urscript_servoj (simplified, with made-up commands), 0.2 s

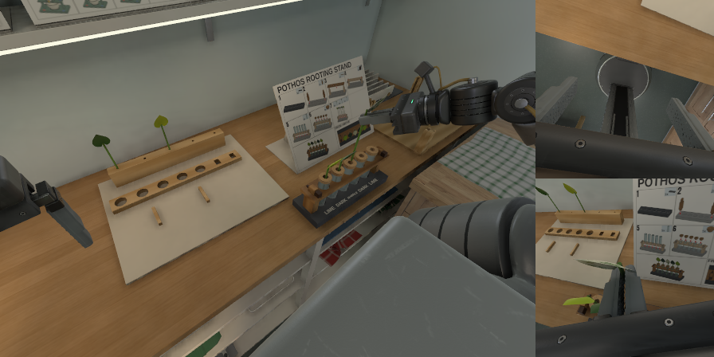R joints 127 123 -99 118 -61 14 -105, 371 -587 1160, 84 27 -47, 31 -95 0, 4. L joints 145 11 -113 121 -51 41 -157, 379 75 1243, 0 0 -100, 0 -100 0, 110. Torso joints 815. Base. Head -40 46. Camera 111 -52 1512, 53 -45 -72, -64 -77 0
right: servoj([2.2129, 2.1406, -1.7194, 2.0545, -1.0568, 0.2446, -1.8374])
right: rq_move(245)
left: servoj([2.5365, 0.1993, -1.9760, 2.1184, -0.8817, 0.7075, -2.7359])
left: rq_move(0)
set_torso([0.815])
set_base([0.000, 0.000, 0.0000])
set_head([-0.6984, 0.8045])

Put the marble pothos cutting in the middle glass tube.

right: servoj([2.2153, 2.1484, -1.7321, 2.0560, -1.0461, 0.2398, -1.8413])
right: rq_move(255)
